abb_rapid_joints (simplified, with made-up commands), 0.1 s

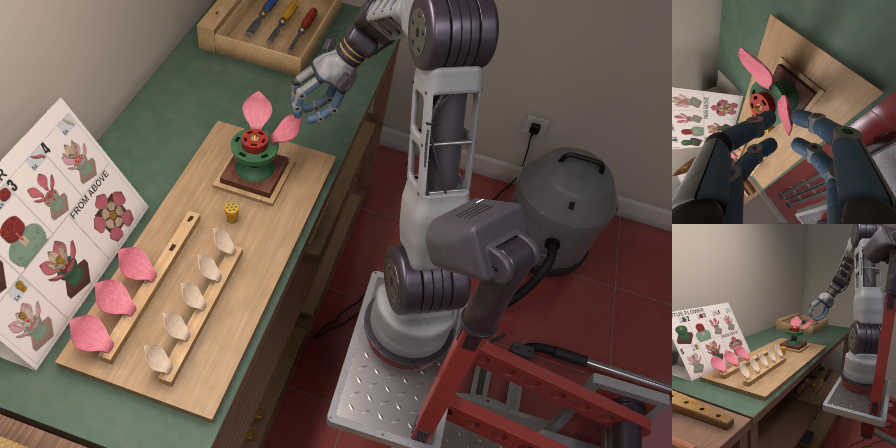R joints 63 16 112 39 63 64, 638 -344 203, 47 32 -82, -70 -43 -57, 16, tips 18 -16 146, 18 16 146, -18 16 146, -18 -16 147. Torso joints 352. Base. Camera 356 687 1147, 11 -62 -78, -96 -28 9
MoveAbsJ [62.8,16.0,111.9,39.3,63.3,63.7], v10, fine, tool0;
g_MoveTo 16.3;
Set_thumb [18.2,-15.9,146.1];
Set_index [18.4,16.4,146.5];
Set_middle [-18.4,16.0,146.1];
Set_ring [-18.4,-16.2,146.8];
Set_torso [352.3];
Set_base [0.0,0.0,0.0];

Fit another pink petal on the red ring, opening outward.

MoveAbsJ [58.1,15.6,108.3,35.9,70.4,60.8], v300, fine, tool0;
g_MoveTo 17.4;
Set_thumb [18.2,-16.9,146.1];
Set_index [18.4,16.1,146.4];
Set_middle [-18.4,15.7,146.1];
Set_ring [-18.4,-15.4,146.7];
Set_base [0.0,0.1,0.0];
